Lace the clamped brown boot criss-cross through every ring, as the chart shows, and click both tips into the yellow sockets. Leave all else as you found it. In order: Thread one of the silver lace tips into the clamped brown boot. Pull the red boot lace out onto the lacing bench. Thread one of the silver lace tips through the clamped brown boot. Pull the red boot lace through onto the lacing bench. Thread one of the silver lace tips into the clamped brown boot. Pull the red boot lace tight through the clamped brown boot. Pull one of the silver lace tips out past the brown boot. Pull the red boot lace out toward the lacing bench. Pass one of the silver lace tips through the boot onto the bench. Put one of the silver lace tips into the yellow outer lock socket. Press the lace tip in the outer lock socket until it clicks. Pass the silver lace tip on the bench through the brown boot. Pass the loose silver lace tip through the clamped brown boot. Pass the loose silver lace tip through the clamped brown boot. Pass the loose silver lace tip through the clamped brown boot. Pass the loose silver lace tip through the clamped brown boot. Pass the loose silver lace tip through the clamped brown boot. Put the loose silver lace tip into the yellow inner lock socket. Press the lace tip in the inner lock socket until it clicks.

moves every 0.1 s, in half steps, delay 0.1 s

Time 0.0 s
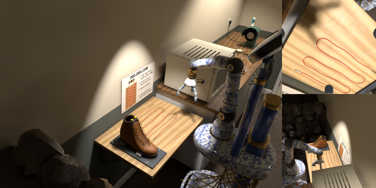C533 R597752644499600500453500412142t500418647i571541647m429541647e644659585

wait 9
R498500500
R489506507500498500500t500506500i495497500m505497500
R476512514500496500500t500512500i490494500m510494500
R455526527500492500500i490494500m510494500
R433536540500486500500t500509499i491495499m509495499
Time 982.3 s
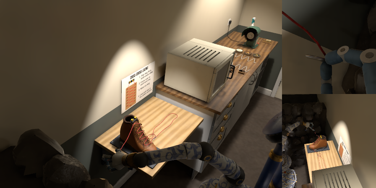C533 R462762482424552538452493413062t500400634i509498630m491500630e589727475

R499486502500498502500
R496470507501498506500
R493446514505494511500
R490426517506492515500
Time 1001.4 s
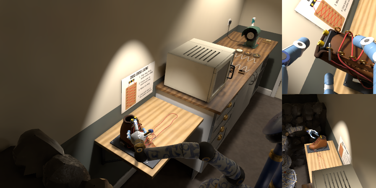C533 R502751541486512598515598490079t500458653i543525651m456525652e590727475

Rt500516496i490494499m507496499
Rt500515496i500500499m500500499
Rt500512496i490494498m505497499
Ri491495498m504497498
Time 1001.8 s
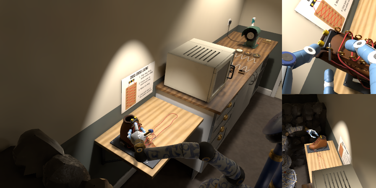C533 R502751541486512598515598490051t500478649i533519650m465520651e590727475

Ri491495499m505497499
Ri493496499m504498499
Ri493496499m504498498
Ri493496499
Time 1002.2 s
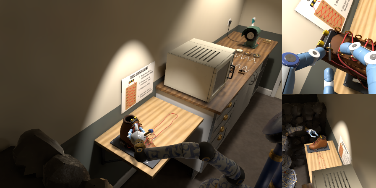C533 R502751541486512598515598490037t500485647i525514649m469518649e590727475

Ri493496498
Ri493496498m502499499
hold
hold
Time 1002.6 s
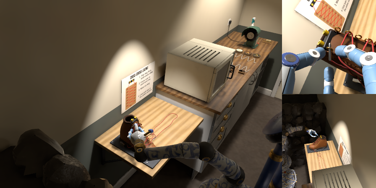C533 R502751541486512598515598490028t500485647i517510647m473516647e590727475

R500504508
R499508515
R498510517500500498500
R497510515
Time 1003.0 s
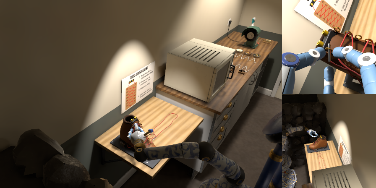C533 R502752542486512598515598490025t500485647i514508647m473515647e589727475

R498506511
hold
hold
hold
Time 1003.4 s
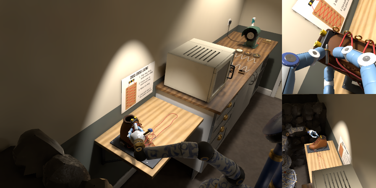C533 R501753544486513598516598489025t500485647i514508646m473515647e589727476

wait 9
R497502503500504502500
R493504506499508504500
R489508507499514506500
R490506509501518506500
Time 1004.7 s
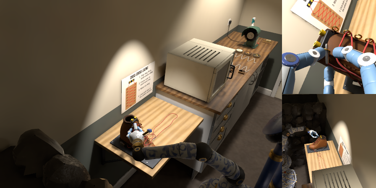C533 R500754545490513599513598488025t500485647i514508646m473515647e587729476

R492506508501514504500
R498502509501510504500
R503496505497506505500
R505494505493504506500
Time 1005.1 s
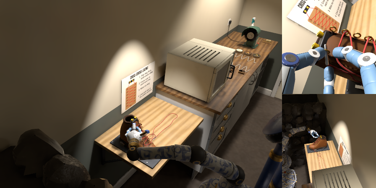C533 R500755547499512599509599488025t500485647i514508646m473515647e581736478

R507492504487500507500
R505492505483498508500
R505494505485494508500
R505496503487492507500
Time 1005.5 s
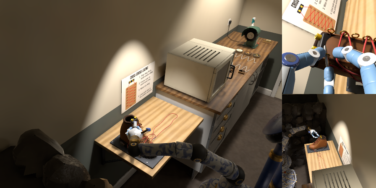C533 R500754547498522598504598478025t500485647i514508646m473515647e582734480

hold
hold
hold
hold
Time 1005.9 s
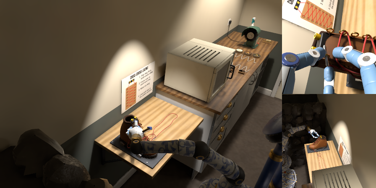C533 R501754548494526597502597475025t500485647i514508646m473515647e585731480

hold
R500498502496496501500
R501498504494494501500
R503498505492490502500
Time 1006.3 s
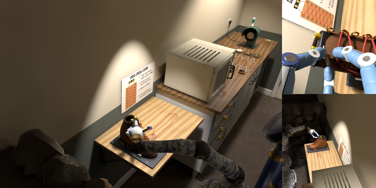C533 R501753548493527596502596473025t500485647i514508646m473515647e585730481

R501498504490488502500
R503496505490488502500
R503498505490488502500
R503498505491486504500
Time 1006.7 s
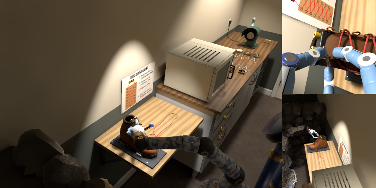C533 R501753549485533593503595467025t500485647i514508646m473515647e590725482

R503498503491486504500
R503498503490486502500
R501498504490486502500
R503498505489488505500
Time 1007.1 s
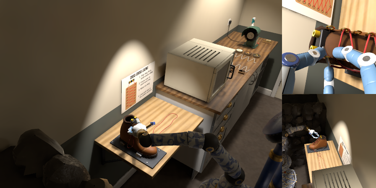C533 R501753549475538589505592462025t500485647i514508646m473515647e596720484

R503498505489488505500
R503498503491488504500
R500498502495490503500
R500500502497494503500
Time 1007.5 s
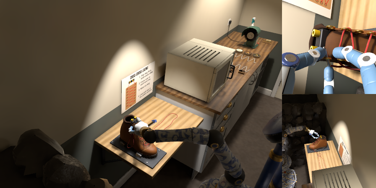C533 R501753550466543584505590456025t500485647i514508646m473515647e601716486

hold
hold
hold
hold
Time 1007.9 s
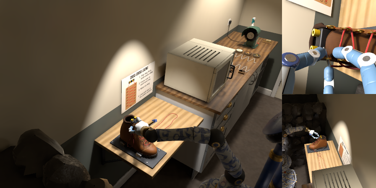C533 R501753550464544583505589455025t500485647i514508646m473515647e603715487

hold
hold
hold
R500500502500496498500
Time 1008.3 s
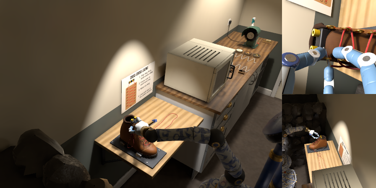C533 R501753550464544583505589455025t500485647i514508646m473515647e603715487

R500500502499492496500
R501498504499488496500
R501498504500486498500
R501498504500486498500
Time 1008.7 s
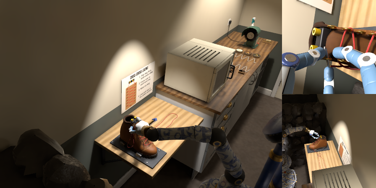C533 R501753550460545580510589455025t500485647i514508646m473515647e605714488

R501498504500486498500
R501498506501486496500
R501500506501486498500
R499500504498486499500
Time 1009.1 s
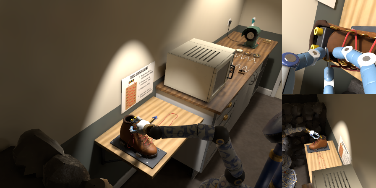C533 R501753551453545576516589457025t500485647i514508646m473515647e609711489

R499500504494486499500
R499500504494486499500
R499500502494486499500
R500502502494488499500
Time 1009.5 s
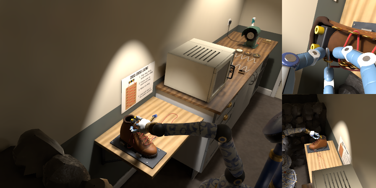C533 R500753552446548570521587456025t500485647i514508646m473515647e612710491

R500502502494490501500
R500500502496492501500
hold
hold
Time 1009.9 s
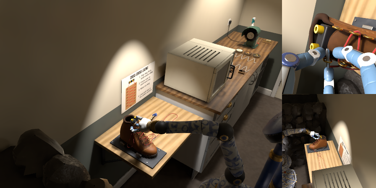C533 R500753552442550564523586455025t500485647i514508646m473515647e615709493

hold
hold
hold
hold
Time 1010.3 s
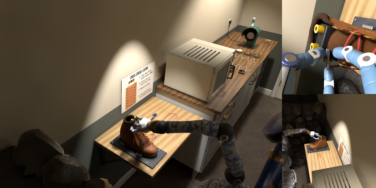C533 R500753552442550564524586455025t500485647i514508646m473515647e615709493

R500498500
hold
hold
R500498502
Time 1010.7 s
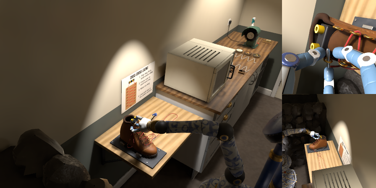C533 R500753552442550564524586455025t500485647i514508646m473515647e615709493

hold
hold
hold
Rm502499499
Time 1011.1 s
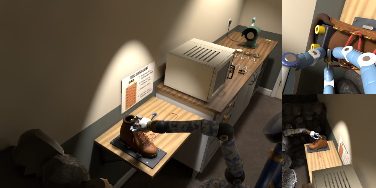C533 R500753552442550564524586455025t500485647i514508646m473515647e615709493

hold
hold
hold
hold
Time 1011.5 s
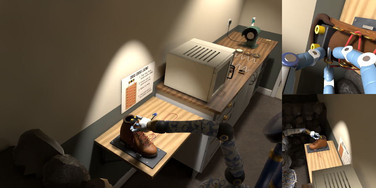C533 R500753552442550564524586455024t500485647i514508646m475514646e615709493

hold
hold
hold
hold
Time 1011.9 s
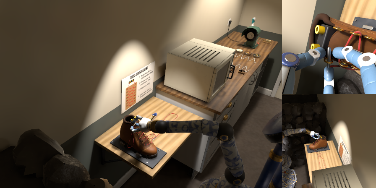C533 R500753552442550564524586455024t500485647i514508646m475514646e615709493

hold
Rt500505500i496498500
hold
Ri496498500
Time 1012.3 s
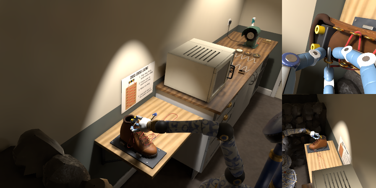C533 R500753552442550564524586455022t500487647i512507647m475514646e615709493

Rt500505499i497498500
Rt500507498
Rt500509497
Rt500511496
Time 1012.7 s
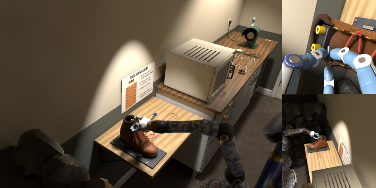C533 R500752552441549564523586455018t500489648i509505647m475514646e615709493

Rt500511495
Ri498498499
Rt500504496i498496498
Rt500500498i498494498
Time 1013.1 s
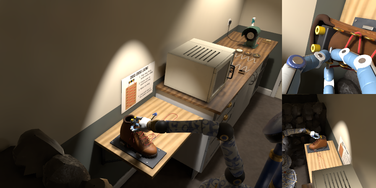C533 R500753552442550564523586455015t500494646i509507647m475514646e615709493

Rt500496498i498492497
Rt500496498i503497499
Rt500496498i505501500
Rt500495499i503504500
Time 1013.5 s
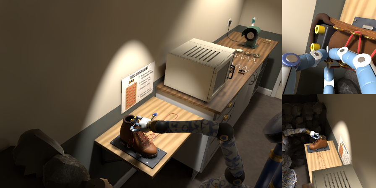C533 R500753552442550564524586455018t500489644i510503646m475514646e615709493

Rt500496501i503507501
Rt500498502i501504500
R500500500t500500502i501501500
Rt500500502
